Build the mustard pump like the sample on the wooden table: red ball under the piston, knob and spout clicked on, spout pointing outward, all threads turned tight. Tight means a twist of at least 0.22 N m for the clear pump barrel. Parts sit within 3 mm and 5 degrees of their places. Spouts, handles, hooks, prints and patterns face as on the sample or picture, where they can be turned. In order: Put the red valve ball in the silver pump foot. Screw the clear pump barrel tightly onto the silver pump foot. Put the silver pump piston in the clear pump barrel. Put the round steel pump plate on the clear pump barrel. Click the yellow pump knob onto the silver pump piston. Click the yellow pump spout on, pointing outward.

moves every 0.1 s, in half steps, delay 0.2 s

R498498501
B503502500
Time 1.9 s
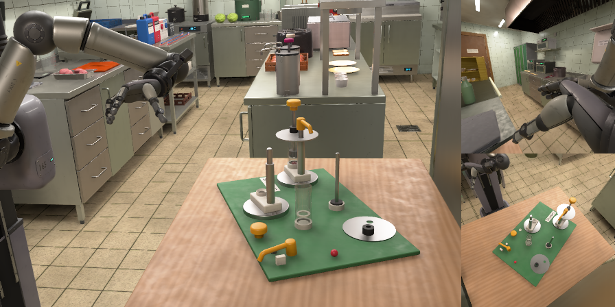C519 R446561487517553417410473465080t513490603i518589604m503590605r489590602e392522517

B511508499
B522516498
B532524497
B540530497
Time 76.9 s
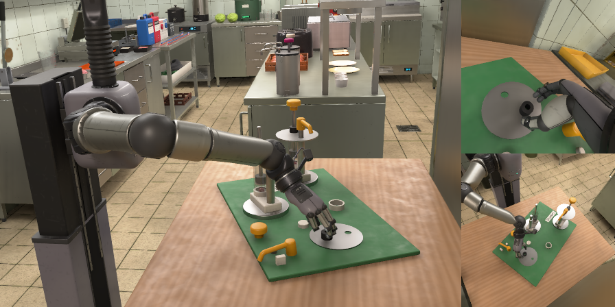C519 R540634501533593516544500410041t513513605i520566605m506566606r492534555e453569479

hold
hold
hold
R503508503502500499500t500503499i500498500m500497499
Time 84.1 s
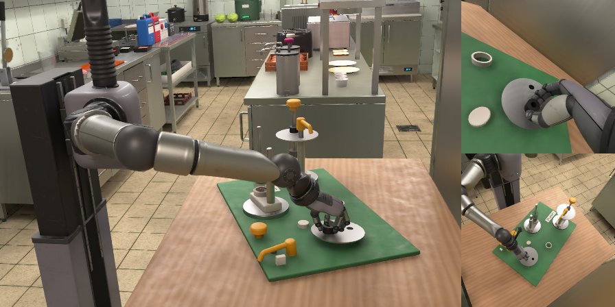C519 R541632504504595530599500485019t513525604i520557605m505556604r492536548e446570474

R468420540500548497500t503525489e482456500
R469424541500548497500
R468424542503550497500
R466422547503548497500
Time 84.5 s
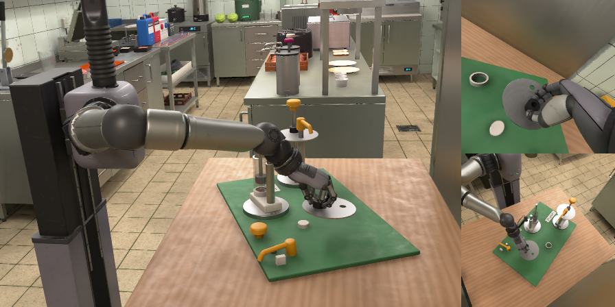C519 R536619510514595528591499459018t513526604i520557605m505556605r492536547e443561473

R464422551502548499500
R464424551500548497500
R463428552500548497500
R463432552500548497500
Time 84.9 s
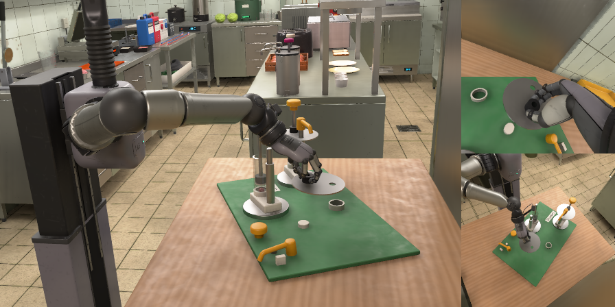C519 R530606518522595524575499434018t513526604i520557605m504556605r492536547e443553477

R462434555500548500500
R460434559500548500500
R457434561499548498500
R456438563500548497500
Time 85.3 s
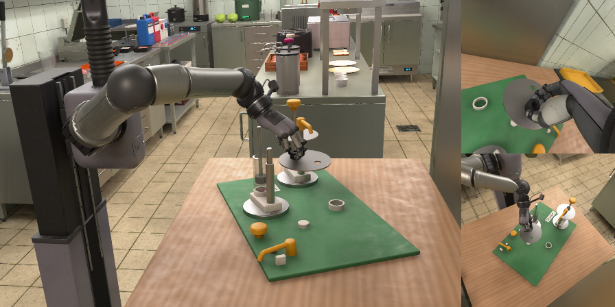C519 R524594526529594516553498415018t513526604i520557605m504556605r492536547e447544485

R455446561500548497500
R456456560500548497500
R456466563499548498500
R453474568499546498500e512456589
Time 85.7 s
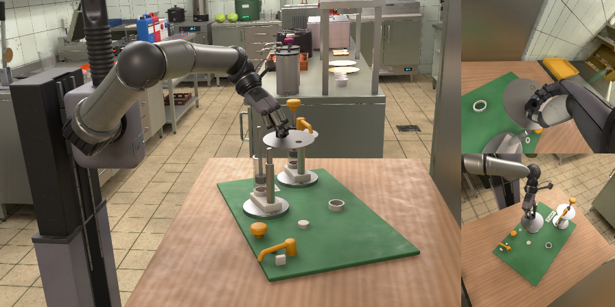C519 R517585536534594507526498404018t513526604i520557605m504556605r492536547e450536497

R451482567499542498500e499452592
R455486558499534498500e488454586
R465492542500526500500e486464564
R479494525500516500500t501524490e487476544
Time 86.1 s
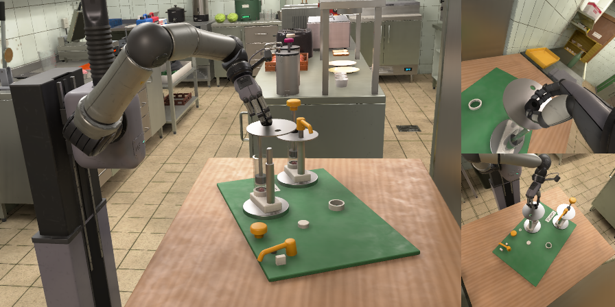C519 R509582547535593497501497400018t513526604i520557605m504556605r492536547e451528512

Re489484525
hold
R498498501
hold
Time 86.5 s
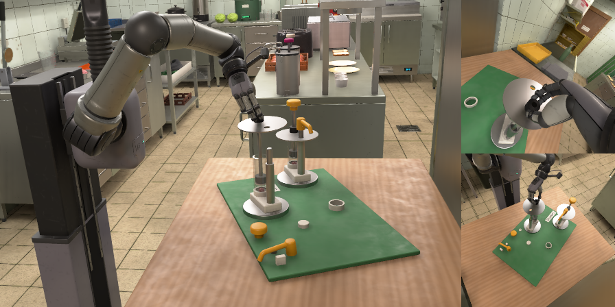C519 R507581550535593495493497400018t513526604i520557605m504556605r492536547e449525518

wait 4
R496498501
hold
hold
R498496501
hold
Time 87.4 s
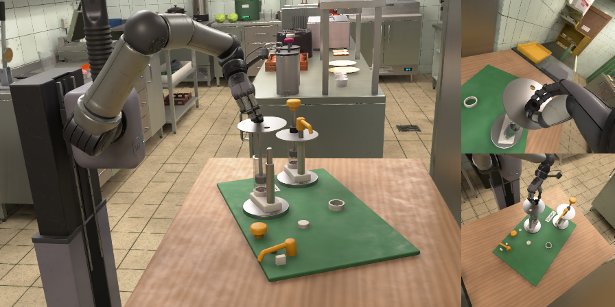C519 R506581550535594495494497400018t513526604i520557605m504556605r492536547e449525518

R498498501
R501504504495496504500
R501510507494490508500
R501516507494490508500
R499518506
R498518501
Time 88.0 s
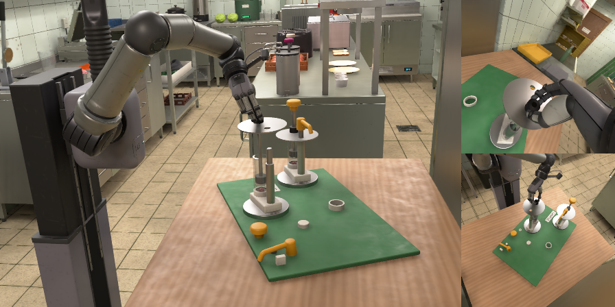C519 R506583550533594494497495400018t513526604i520557605m504556605r492536547e450525519

R498516501
R498512501
hold
R498502501
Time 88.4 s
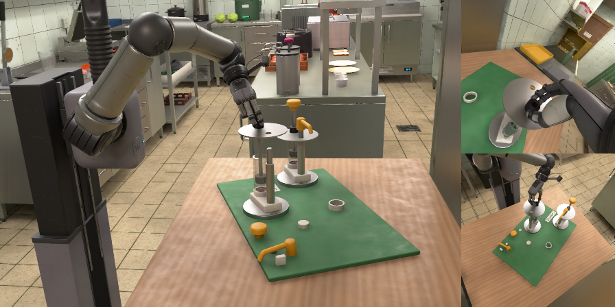C519 R507586550532595494499494400018t512526604i520557605m504556605r492536547e451526519

hold
hold
hold
R497512503
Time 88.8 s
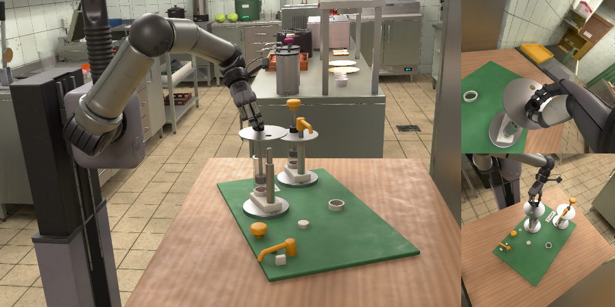C519 R507587550532595494499494400018t512526604i520557605m504556605r492536547e451526519

R500528503
R500536503498500501500
R500534503t503524490i497484495m501487495
R500528503
R498522501
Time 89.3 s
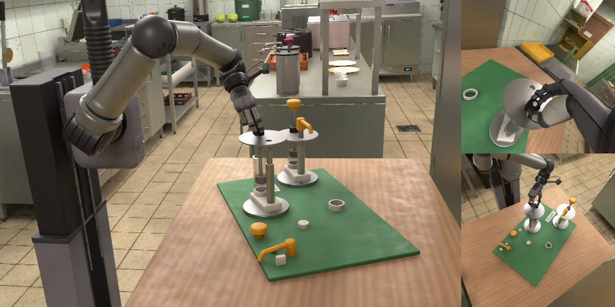C519 R507592550531595494499494400018t512526604i520557605m504556605r492536547e453528520

R498516501
hold
R498504501
hold
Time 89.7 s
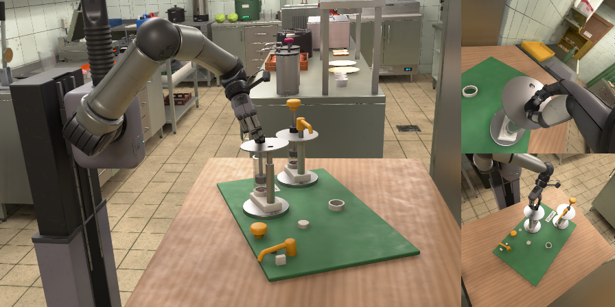C519 R507596551531595493499493400018t512525604i519556605m506556605r492536547e454529520

R500502500
Rt504526489i499486495m499489495
hold
hold
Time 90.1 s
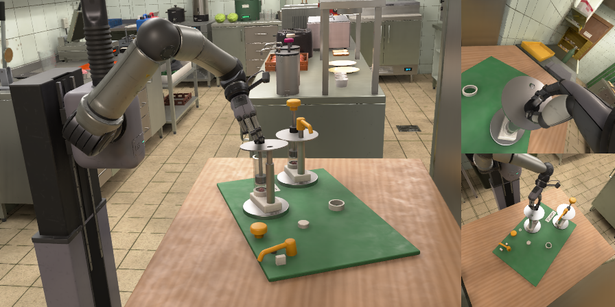C519 R506596551531595493499493400018t512525604i519556605m506556605r492536547e455529520

R501488502
R500478503
R498476501
R498482501
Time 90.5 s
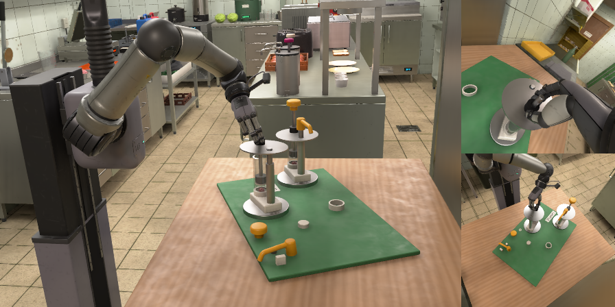C519 R507596550531595493499493400018t513525604i520556605m506556605r492536547e454529520

hold
hold
hold
R497498500502502496500
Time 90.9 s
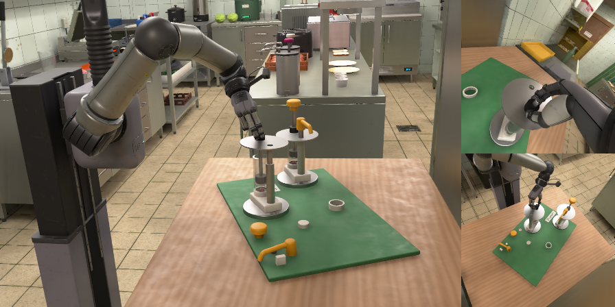C519 R507593551531595494499494400018t513525604i520556605m506556605r492536547e454528520

R494502499504504492500
R494508499
R497514500502504496500
R498514501
R498510501
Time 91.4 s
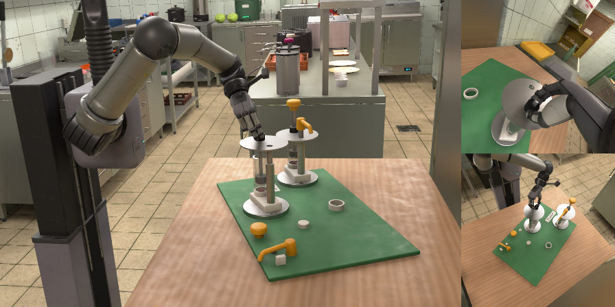C519 R507594550534594495497496400018t513525604i520556605m506556605r492536547e453528519

hold
hold
hold
R498510501
